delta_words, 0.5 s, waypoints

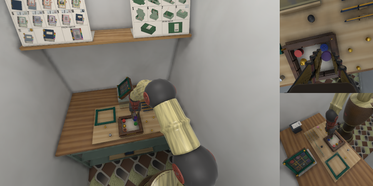R -35 881 519, 0 100 1, 100 0 2, 30. Base. Camera 988, 0 74 67, 100 0 0

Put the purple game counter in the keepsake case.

R left 10 down 22 near 76 tipnear 1 close 5 B500500500
